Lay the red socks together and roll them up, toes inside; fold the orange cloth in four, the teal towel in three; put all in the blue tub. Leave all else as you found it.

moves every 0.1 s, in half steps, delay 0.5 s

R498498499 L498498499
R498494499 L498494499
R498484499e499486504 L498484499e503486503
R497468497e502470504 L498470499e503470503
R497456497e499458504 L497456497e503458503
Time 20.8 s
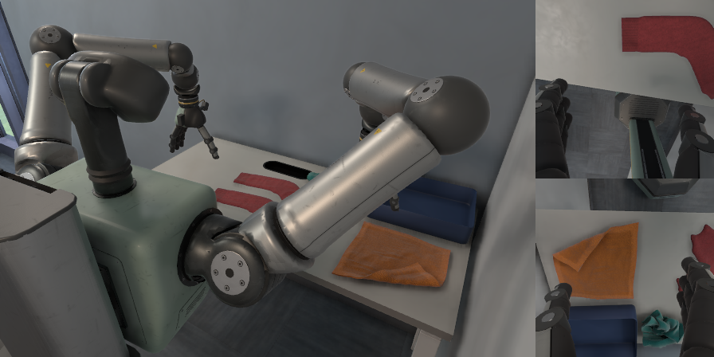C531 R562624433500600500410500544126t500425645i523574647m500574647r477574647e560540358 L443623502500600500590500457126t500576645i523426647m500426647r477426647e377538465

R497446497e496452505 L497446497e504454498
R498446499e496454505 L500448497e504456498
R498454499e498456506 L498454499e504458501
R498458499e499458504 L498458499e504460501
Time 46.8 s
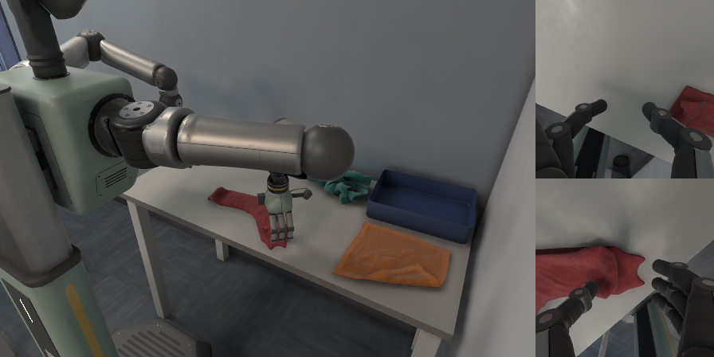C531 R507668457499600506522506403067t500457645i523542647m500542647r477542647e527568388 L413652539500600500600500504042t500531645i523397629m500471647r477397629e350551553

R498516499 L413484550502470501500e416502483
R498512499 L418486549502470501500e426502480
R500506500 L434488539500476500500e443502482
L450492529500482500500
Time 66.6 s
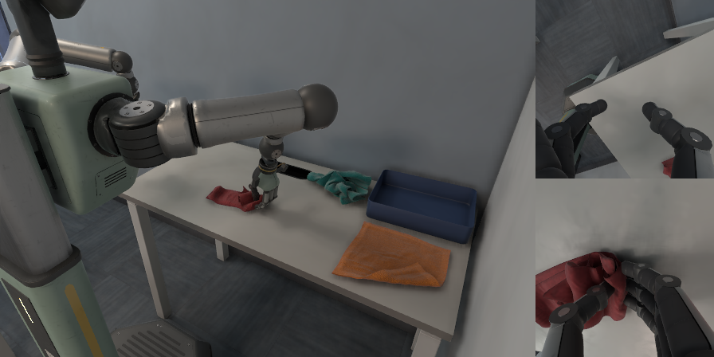C531 R493675502484597516573523435007t500480646i523503648m500505649r477502647e527564431 L375646561500600500587500549042t500531645i523397629m500471647r477397629e308550547

R468454517461496456500t500517493
R460460527466490459500
R456470531474484466500e380470624
R456480531477482471500e366466610
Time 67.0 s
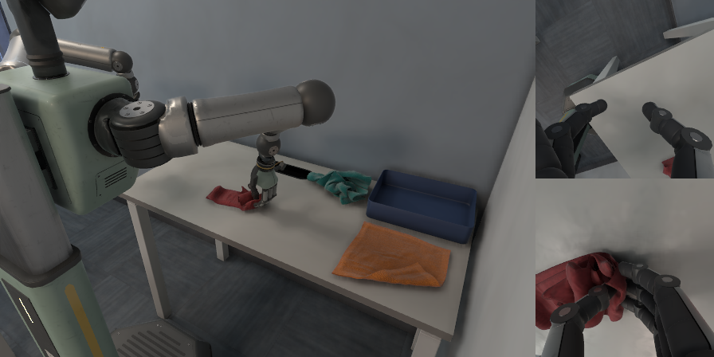C531 R492673502492599507574510434005t500483645i523500647m500505648r477499645e522559443 L376646560500600500587500549042t500531645i523397629m500471647r477397629e308550547

R455490530480480474500e363484595
R450500529483478473500e366504579
R448512525486480476500e376524564
R451522522488482480500
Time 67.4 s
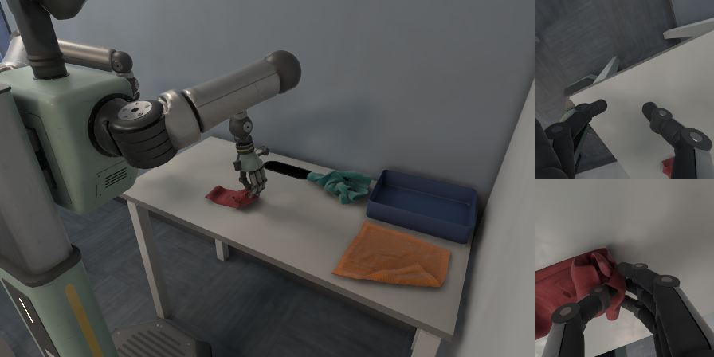C531 R485664508526595482575468443005t500484645i523500647m500506649r477499645e500551472 L375646561500600500587500549042t500531645i523397629m500471647r477397629e308550547

R460530514492488488500
R471536510497494495500
R482528506502498501500t500514494i500495497m500489495r500499499
R490512502505498509500t500505497i500506499m500500497r500509501
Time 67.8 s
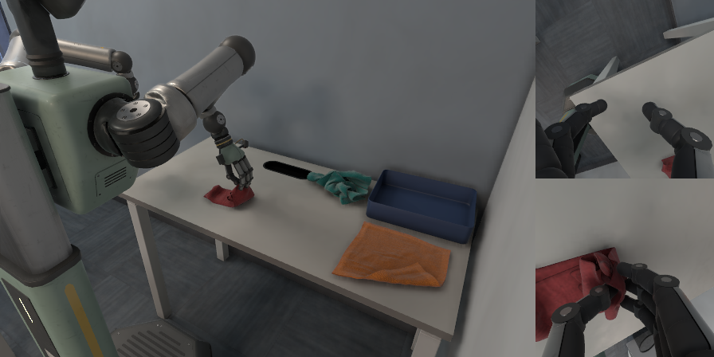C531 R476663514545586476575449458005t500484645i523500647m500506649r477499645e471550489 L375646561500600500587500549042t500531645i523397629m500471647r477397629e308550547

R494500501509500518500t500494500i500517500m500513498r500516501
R494496501509500520500t500490501i500521500m500513498r500521502
R494494501510500519500t500488501i500519499m500516498r500521501
R494494501510500519500t500489501i500516499m500513499r500518501
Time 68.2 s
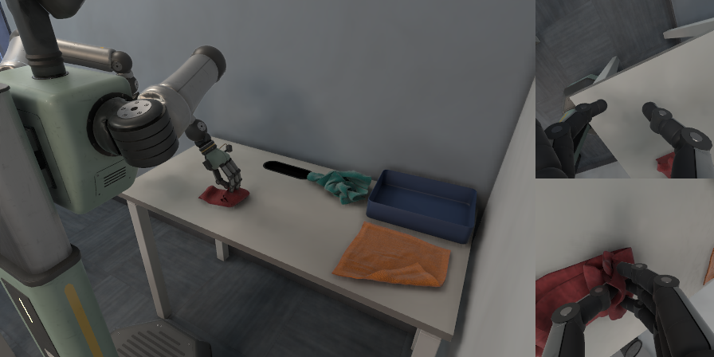C531 R468670517553581476573441466005t500484645i523500647m500507649r477500645e460558493 L375646561500600500587500549042t500531645i523397629m500471647r477397629e308550547

R494496501509500520500t500495500i500506500m500507500r500511500
R496496502509500520500t500499500i500500501m500500501r500501500
R497496500510500519500t500503499i500501500m500500501r500499499
R496494499509500518500t500509497i500497499m500497499r500495499
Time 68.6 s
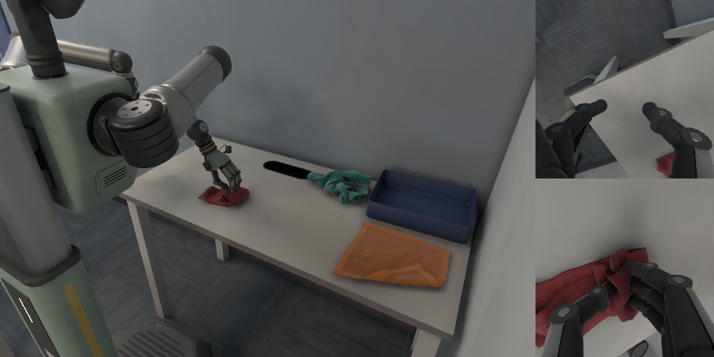C531 R466670518543588481580453463024t500478645i523520647m500520647r477519646e469554491 L375646561500600500587500549042t500531645i523397629m500471647r477397629e308550547

R494488501510500519500t500507498i500498499m500498499
R496474502512500523500t500502499i500499500m500499499r500498500
R507462495514500527500t500495502i500502501m500502501r500501501
R524452483514502530500t500492502r500502501
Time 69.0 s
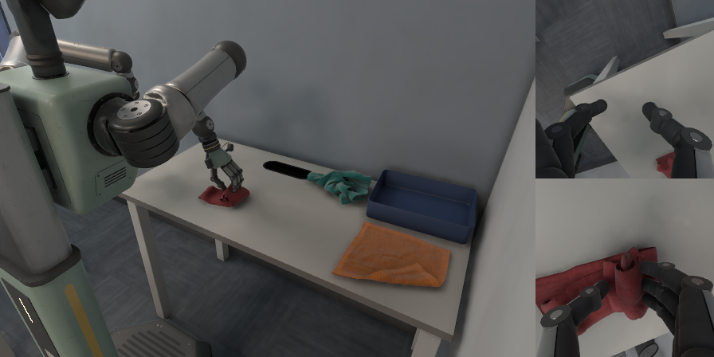C531 R465669519529595487586468460035t500473645i523526647m500526647r477527646e479551486 L375646561500600500587500549042t500531645i523397629m500471647r477397629e308550547

R546460473511506524500
R566476464505508512500m500501500r500501500
R575488458502508504500t500498500
R574490460500508500500e551510438
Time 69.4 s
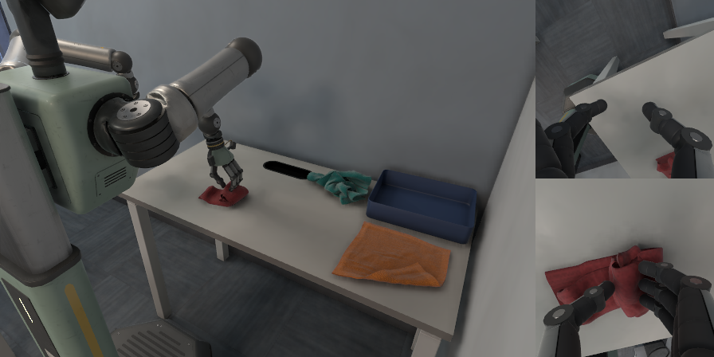C531 R464664519513599495590486458029t500478644i523525646m500525646r477525646e492547477 L375646561500600500587500549042t500531645i523397629m500471647r477397629e308550547

R566492464500508500500
R550496471500506500500
R531496481e516510477
R512498492498502499500e508512494
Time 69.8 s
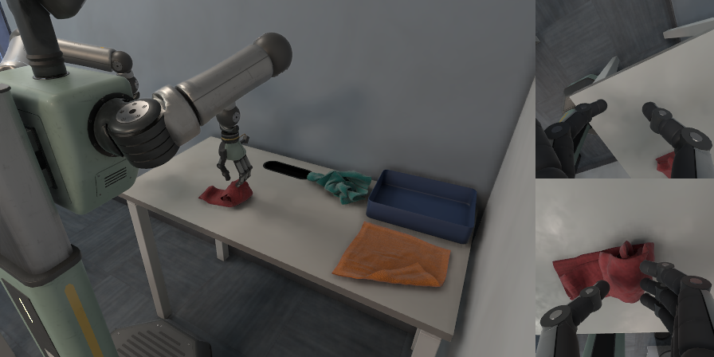C531 R476659513502600500588498453037t500472645i523527647m500527647r477526647e508543460 L375646561500600500587500549042t500531645i523397629m500471647r477397629e308550547

hold
hold
hold
hold
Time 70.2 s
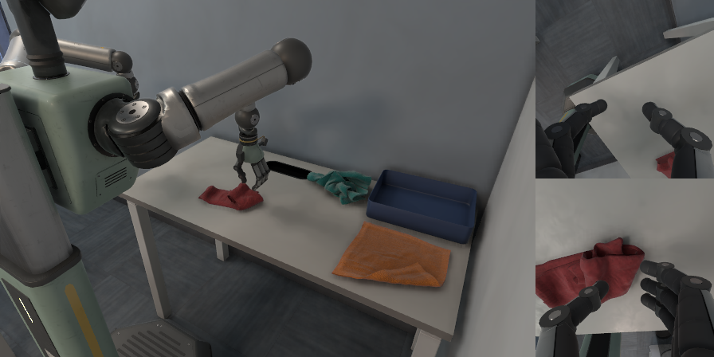C531 R487658507502600500586499449038t500471645i523527647m500527647r477527647e515545451 L375646561500600500587500549042t500531645i523397629m500471647r477397629e308550547

hold
R497500497t500497500i500504500m500503500r500504500
R496502499t500493500i500507500m500507500r500507500
R494504501502502501500t500490500i500510500m500510500r500510500
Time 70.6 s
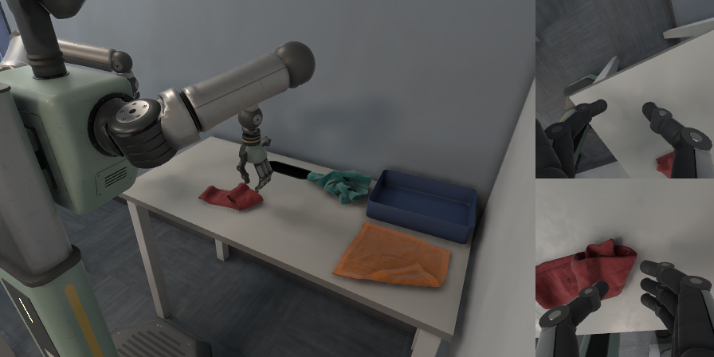C531 R488658507502600499586498449038t500471645i523527647m500527647r477527647e516546451 L375646561500600500587500549042t500531645i523397629m500471647r477397629e308550547

R492506501t500488500i500511500m500511500r500511500
R492506501502502501500t500488500i500512500m500512500r500512500
R490506502502502501500t500488500i500512500m500512500r500512500
R487508503502504501500t500487500i500512500m500512500r500512500
R485510503t500487500i500512500m500512500r500512500
R485512503502504501500t500487500i500512500m500512500r500512500
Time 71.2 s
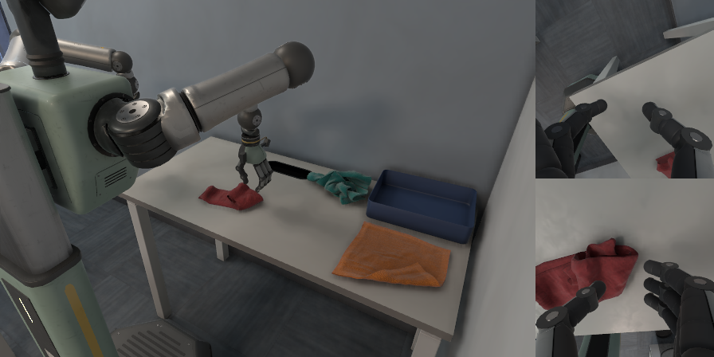C531 R487659507502600500585499448055t500463645i523536647m500536647r477536647e516547451 L375646561500600500587500549042t500531645i523397629m500471647r477397629e308550547

R485512503502506501500t500487500i500512500m500512500r500512500
R485512503t500487500i500512500m500512500r500512500
R483512504502504501500t500488500i500511500m500511500r500511500
R485512503500504503500t500487500i500510500m500510500r500510500
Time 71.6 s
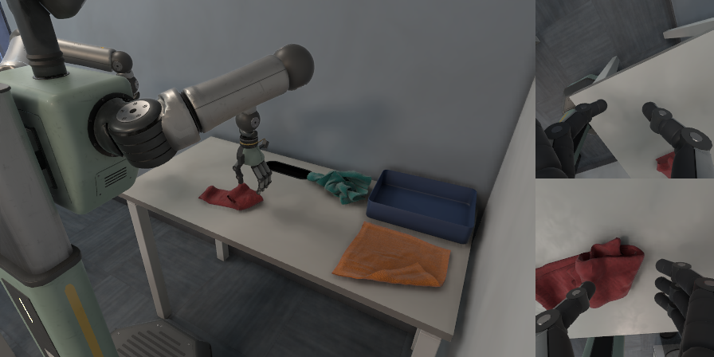C531 R485660508501600500584500446079t500451645i523548647m500548647r477548647e515548453 L375646561500600500587500549042t500531645i523397629m500471647r477397629e308550547

R487512503t500490499i500508499m500508499r500508499
R490512502502502501500t500494500r500505500
R492510501
R494508501502502501500t500499500r500501500
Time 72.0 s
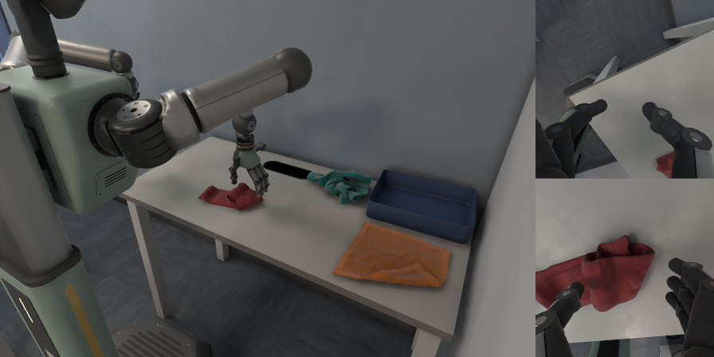C531 R481663509500600501583500444109t500437646i523563647m500563647r477563647e514551455 L375646561500600500587500549042t500531645i523397629m500471647r477397629e308550547

R496508499i500501500m500501500
R497508497500502500500
R497508497
R497506500
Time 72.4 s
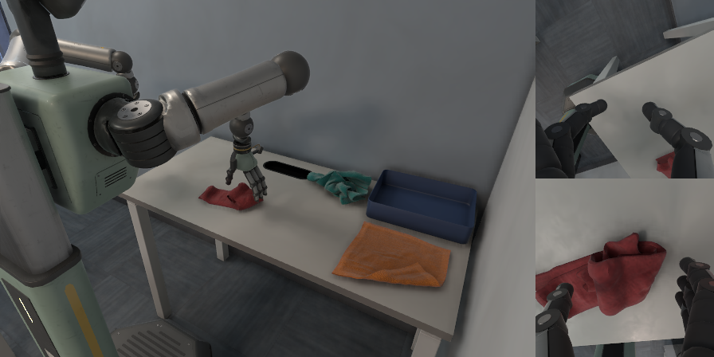C531 R478666510499600501582502442126t500425645i523572646m500572647r477573647e514553457 L375646561500600500587500549042t500531645i523397629m500471647r477397629e308550547

R497508500
R498508499
R500508497
R500508497
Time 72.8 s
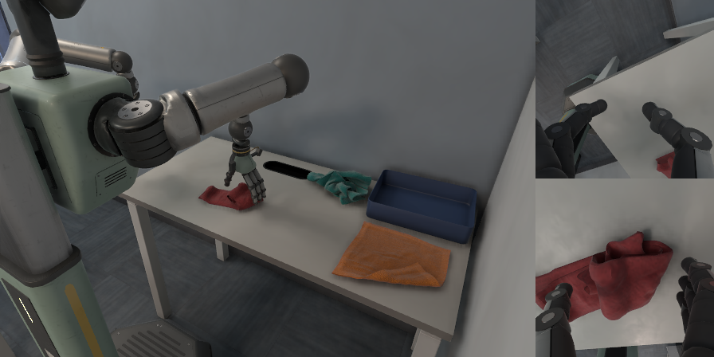C531 R477668510498600502581502441126t500425645i523573646m500573646r477573647e513554458 L375646561500600500587500549042t500531645i523397629m500471647r477397629e308550547

R500508497
R500508500
R500508500
R500508497
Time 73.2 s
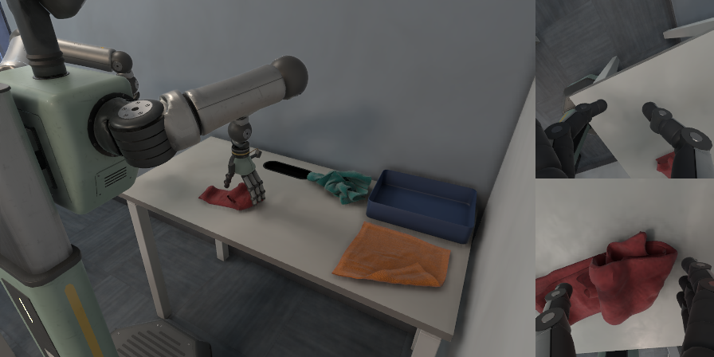C531 R477670511498600501581502441126t500425645i523573646m500573646r477573647e513556458 L375646561500600500587500549042t500531645i523397629m500471647r477397629e308550547

R500508497
R500508497
R500506497
R500504497
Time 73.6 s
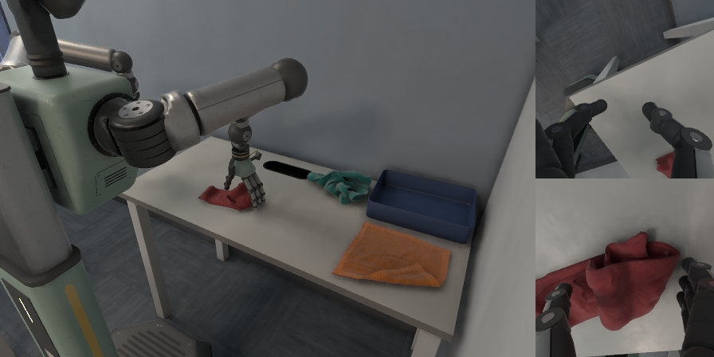C531 R477672511498600501581502441126t500425645i523573646m500573646r477573647e513557459 L375646561500600500587500549042t500531645i523397629m500471647r477397629e308550547

R501504498
hold
hold
hold
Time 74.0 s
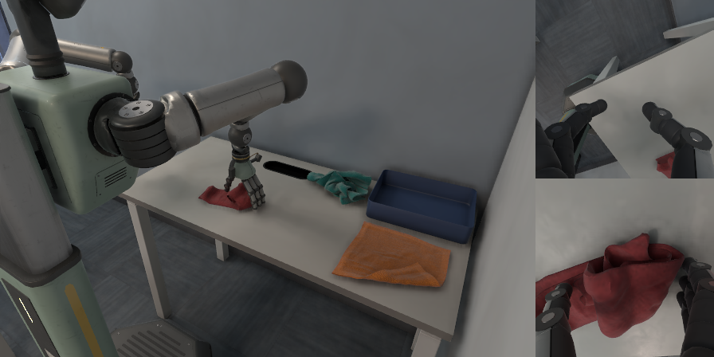C531 R477674511498600501581502441126t500425645i523573646m500573646r477573647e513558459 L375646561500600500587500549042t500531645i523397629m500471647r477397629e308550547

hold
R501498496502500501500i500499500m500499500r500499500
R502498494t500503500i500495500m500495500r500496500
R504498495t500504500i500494500m500495500r500495500
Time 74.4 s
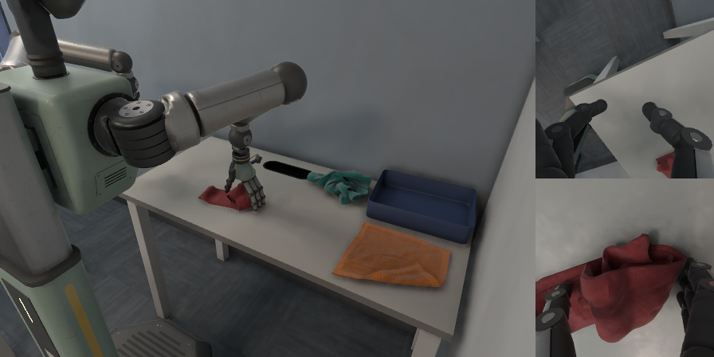C531 R477675511498600501581502441126t500425645i523573646m500573646r477573647e513559460 L375646561500600500587500549042t500531645i523397629m500471647r477397629e308550547

R504500495t500504500i500495500m500495500r500495500
R505500494t500504500i500496500m500496500r500496500
R505498494i500496500m500495500r500496500
R505498494t500503500i500496500r500496500
R505498494t500503500i500496500m500496500r500496500
R505498494t500503500i500496500m500496500r500496500
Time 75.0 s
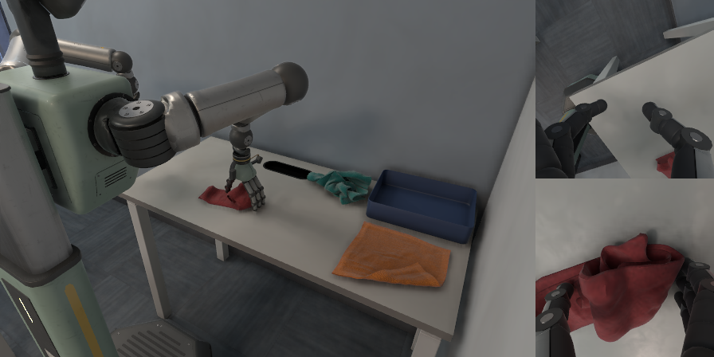C531 R478675510498600502581503441122t500428646i523568647m500568647r477569647e514559458 L375646561500600500587500549042t500531645i523397629m500471647r477397629e308550547

R505498494t500505499i500496500m500496500r500496500
R505500494i500496500m500496500r500496500
R504500495502502501500t500505499i500495500m500495500r500496500
R504500495r500496500
